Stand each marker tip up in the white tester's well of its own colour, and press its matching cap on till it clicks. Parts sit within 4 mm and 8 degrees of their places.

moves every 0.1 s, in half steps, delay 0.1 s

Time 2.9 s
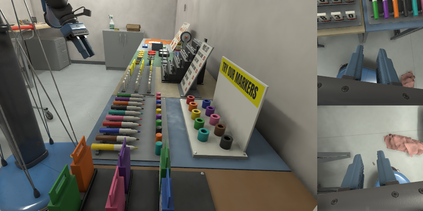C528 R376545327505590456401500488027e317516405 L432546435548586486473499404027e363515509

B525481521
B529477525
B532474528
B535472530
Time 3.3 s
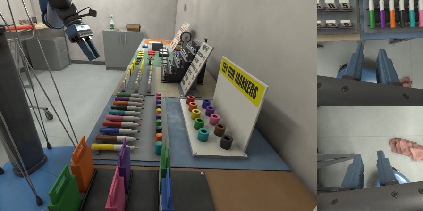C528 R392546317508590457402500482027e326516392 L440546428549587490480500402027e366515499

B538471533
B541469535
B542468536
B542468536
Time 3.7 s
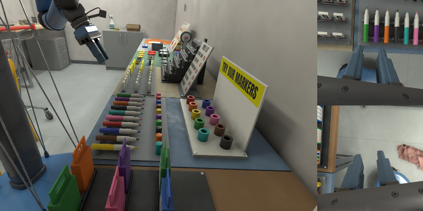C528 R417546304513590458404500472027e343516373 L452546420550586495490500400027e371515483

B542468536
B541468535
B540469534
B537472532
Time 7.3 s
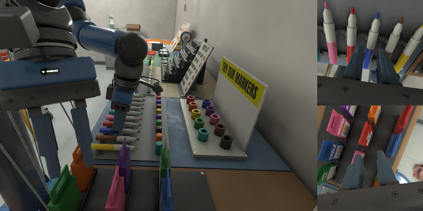C528 R477546286522590462414500450027e392516334 L475580357479598500500500400027e431512413

L498532500499498514500
L498518502501500508500
hold
hold
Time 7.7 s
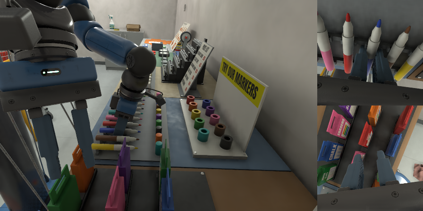C528 R477546286522590462414500450027e392516334 L475585357471596500501500400015e435510410

hold
hold
L506486499499498494500
L514470503501498486500
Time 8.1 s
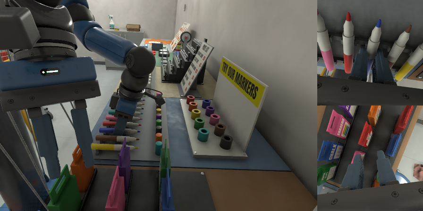C528 R477546286522590462414500450027e392516334 L475585357472596500501500400015e435510410

L527460514504498476500
L544454524505496467500
L557458533505494463500
L564464540507494463500
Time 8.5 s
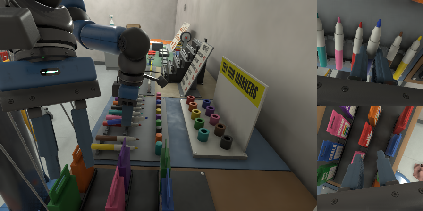C528 R477546286522590462414500450027e392516334 L482576361492600502504502400015e430512414

L566468542507496463500
L568466542507496461500
L566466542507494461500
L564466542505494461500
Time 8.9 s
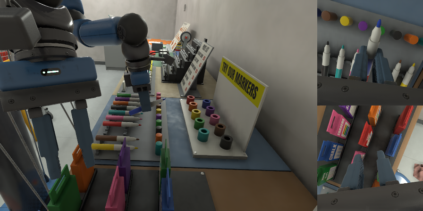C528 R477546286522590462414500450027e392516334 L497568370520598506509505401015e426514419

L564468544505496463500
L566470544507496463500
L570482544507496461500
L572492546505496461500
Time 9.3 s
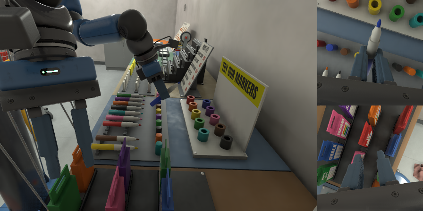C528 R477546286522590462414500450027e392516334 L512561380547588511514505401015e423515423

L570496546505494461500
L570498546507494461500
L571500548507494463500
L571498548505494463500
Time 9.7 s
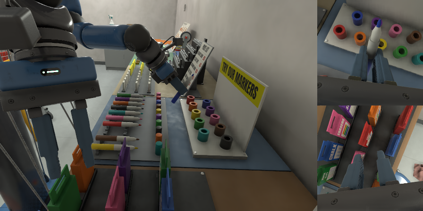C528 R477546286522590462414500450027e392516334 L528561391569570517519505402015e422516426

L570496546505496461500
L570498546505496461500
L570502546505494461500
L566502542505494463500
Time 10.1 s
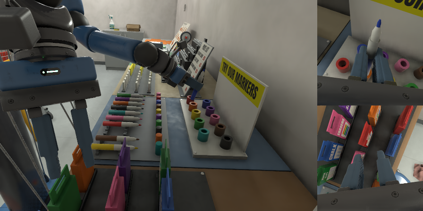C528 R477546286522590462414500450027e392516334 L544560401585547523524502403015e425515426

L551502534503498472500
L534502523502498482500
L517502511501498490500
hold
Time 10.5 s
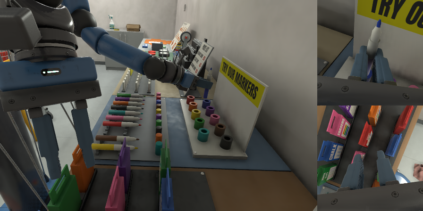C528 R477546286522590462414500450027e392516334 L554560408592530526527500404015e432513424

hold
hold
hold
L504504500
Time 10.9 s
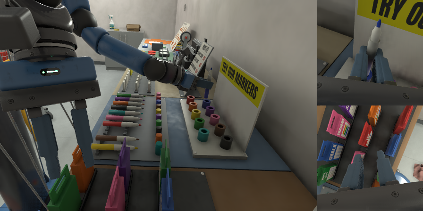C528 R477546286522590462414500450027e392516334 L554560408592529526527500404015e433513424

L508508499
L508514499
L506522499500502502500
L504532500
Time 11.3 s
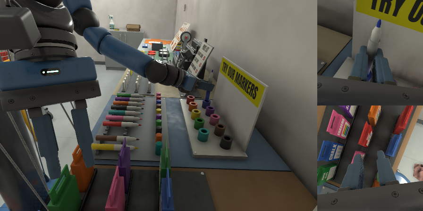C528 R477546286522590462414500450027e392516334 L556563408592529525527500404015e435512423

L502538500500500500512
L498534500
L500522498
L500512500
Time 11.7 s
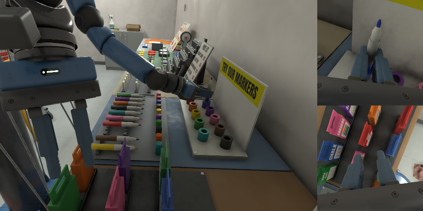C528 R477546286522590462414500450027e392516334 L556571408592529525526500404015e440510421

L500502500
hold
hold
hold
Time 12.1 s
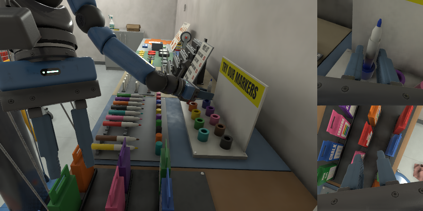C528 R477546286522590462414500450027e392516334 L556571408592529525526500404027e441510420

hold
hold
L488496497500502502500
L471492493499502506500
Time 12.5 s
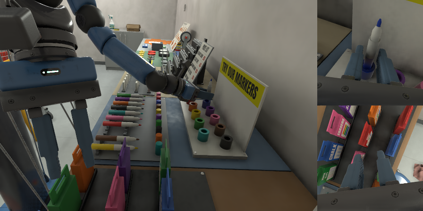C528 R477546286522590462414500450027e392516334 L556571407592530525526500403027e441510420

L447486487497504514500
L428478482498508520500
L414474486496510524500
L409472490497510528500
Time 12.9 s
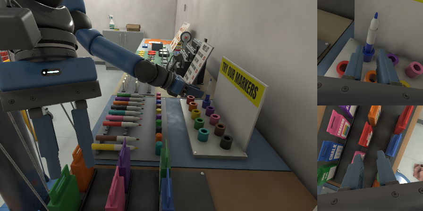C528 R477546286522590462414500450027e392516334 L543568404589541520522501402027e427515426

L407472494497512530500
L410478500495514535500
L414494504495514537500
L420512503495514535500
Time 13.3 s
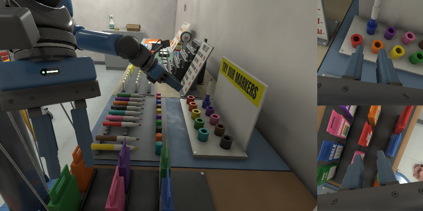C528 R477546286522590462414500450027e392516334 L522562403577562510511502401027e409517435

L434536502495512533500
L448554501497510530500
L464548501498508524500
L478532502497506514500
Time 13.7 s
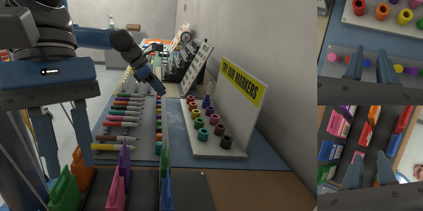C528 R477546286522590462414500450027e392516334 L508571404561579502502501400027e402517439

L490516501499502506500
hold
hold
hold
hold
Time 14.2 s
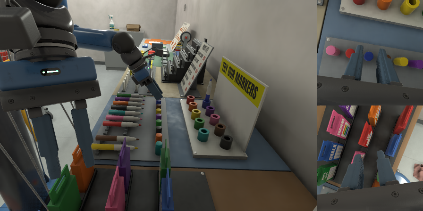C528 R477546286522590462414500450027e392516334 L506574404558582500500500400027e401517439

L500508500
L500516500
L502528500
L502536500500500502473
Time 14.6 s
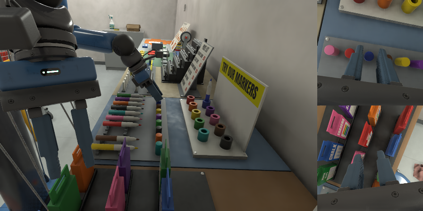C528 R477546286522590462414500450027e392516334 L507576404558582500500500400027e402517439

L502530500
L500520500
hold
hold
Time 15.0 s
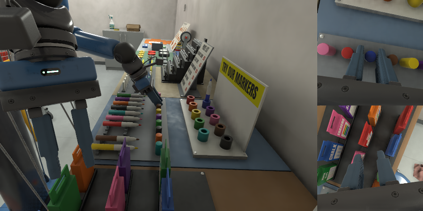C528 R477546286522590462414500450027e392516334 L507582404557582500501500400019e403517438

L500500500
hold
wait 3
L500488500
L502474502500498500500
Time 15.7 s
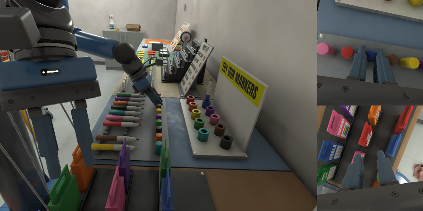C528 R477546286522590462414500450027e392516334 L507582404557582500500500400018e403517438

L514456503500494500500
L530442501500492500500
L553436503500492500500
L571436506500492500500
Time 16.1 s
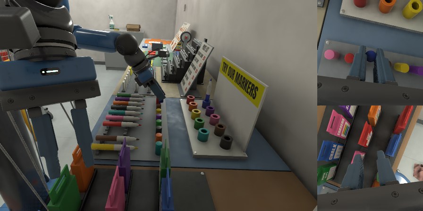C528 R477546286522590462414500450027e392516334 L510573404557582502504500400018e405517437

L581438507500492500500
L585440506500492500500
L585440506502492500500
L585442506502490500500
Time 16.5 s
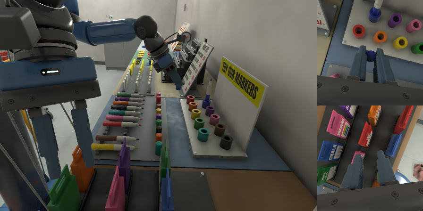C528 R477546286522590462414500450027e392516334 L527559405557582505510500400018e420517431

L585452506500492500500
L579462507500494500500
L559474505500494500500
L537486505
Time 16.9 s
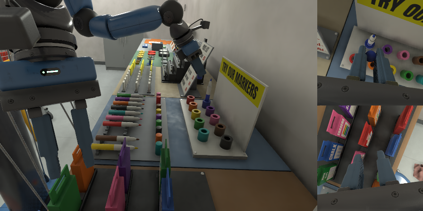C528 R477546286522590462414500450027e392516334 L546549407556582509516500401018e438512426

L516494503
hold
hold
hold
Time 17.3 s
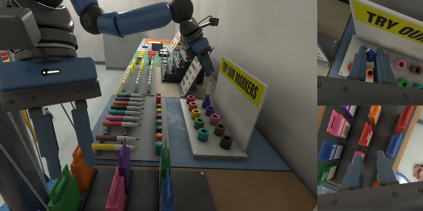C528 R477546286522590462414500450027e392516334 L551547408556582510518500402018e443510425

L512504499
L524508500
L522514500
L514522499
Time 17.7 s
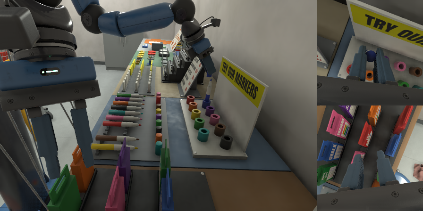C528 R477546286522590462414500450027e392516334 L554548407556582510518500402018e445509424

L506530499
L500536502
L496542500498500502500
L498542500498500504500
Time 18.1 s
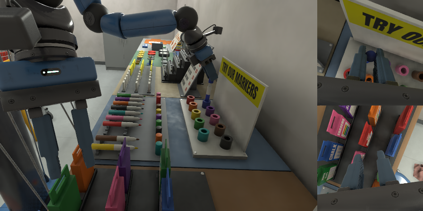C528 R477546286522590462414500450027e392516334 L556554407556582510518500402018e446508424

L496538500499500506500
L494542503
L496542502499500508500
hold
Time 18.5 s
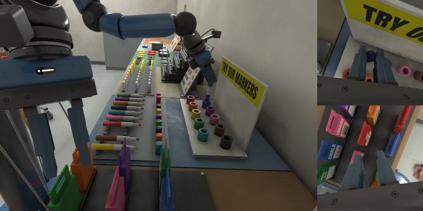C528 R476545286523590462414501449027e392516334 L555557407557582510518500402018e447508424

hold
L498522502501500506510
L498506502500500502509
L500502500
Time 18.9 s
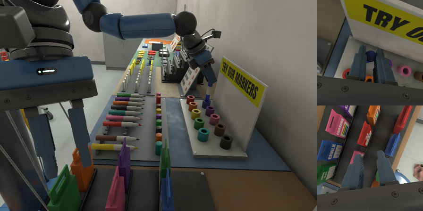C528 R476546286523590462414500450027e392516334 L555557407556582510518500402018e447508424

L500502500
L500500500500500500500
L498496500
hold
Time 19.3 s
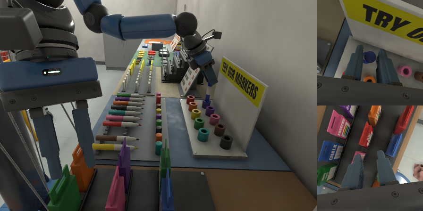C528 R478546286522590462414500450027e392516334 L556557407556582510518500402027e446508424

hold
hold
hold
hold
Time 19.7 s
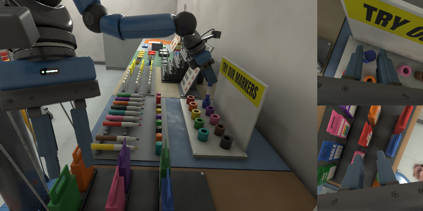C528 R477546286522590462414500450027e392516334 L555557407556582510518500402027e446508424

L492490499500500502500
L482478498499500506500
L464470497499502510500
L444470497499504516500
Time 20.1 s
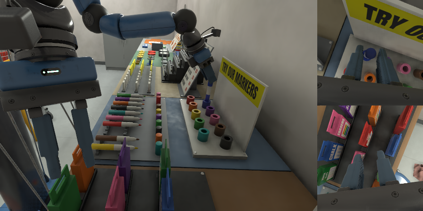C528 R477546286522590462414500450027e392516334 L554555407554584510518500402027e445509424

L424492501498506522500
L408518504496506526500
L398536507497506528500
L394542509497506530500
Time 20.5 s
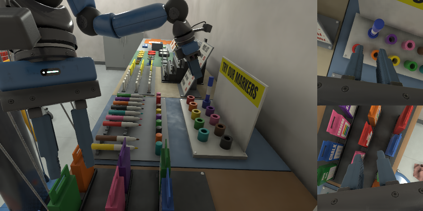C528 R477546286522590462414500450027e392516334 L538553407541591507514501401027e438512426

L394544509499506530500
L394546509499506530500
L392546510497506530500
L392544510497506530500
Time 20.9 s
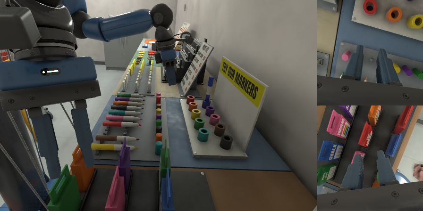C528 R477546286522590462414500450027e392516334 L514562409520598504509502400027e427515430

L394542509497506530500
L396540509497506528500
L401538511499506528500
L411534510498506526500
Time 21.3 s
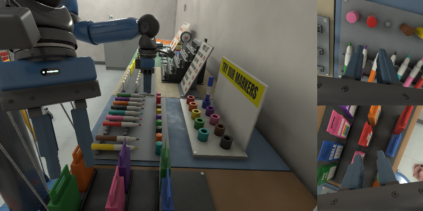C528 R477546286522590462414500450027e392516334 L491572411498600500504501400027e415517434

L434524506498504518500
L458514504499502512500
L482506502
hold
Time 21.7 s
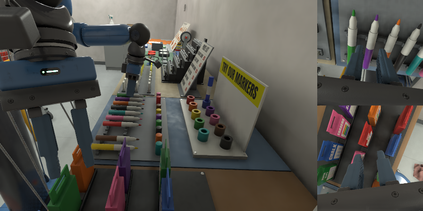C528 R477546286522590462414500450027e392516334 L475577413483599500500500400027e409517435

hold
hold
L498514500501500508500
L496528500499500514473
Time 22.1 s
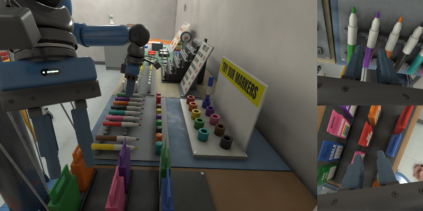C528 R477546286522590462414500450027e392516334 L475578413482598500500500400027e408517436

L498534500499500516500
L500532498499500514500
L498518498501500508500
hold
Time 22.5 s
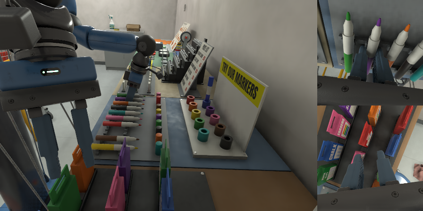C528 R477546286522590462414500449027e392516334 L474584413471596500500500400015e415517434

hold
hold
hold
L502492500499498494500
L506474499501498486500
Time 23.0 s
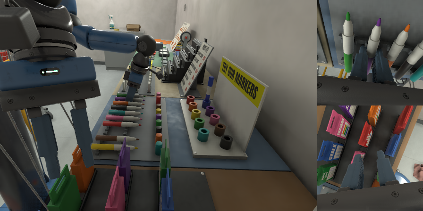C528 R477546286522590462414500450027e392516334 L474584413471596500500500400015e415517434

L512452499502498476500
L520436496503498468500
L535438491505496463500
L551450485505496463500
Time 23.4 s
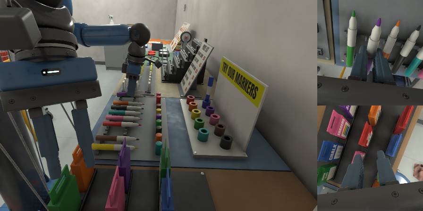C528 R477546286522590462414500450027e392516334 L477575412488599501502501400015e408517436

L563458482503498464500
L568460480503498462500
L570466478503496462500
L570474478503496462500
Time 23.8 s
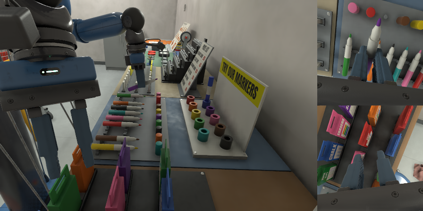C528 R477546286522590462414500450027e392516334 L490565409517599504505503400015e407517436

L572484477505496461500
L574494475505496461500
L576500475503498462500
L576500475503498462500
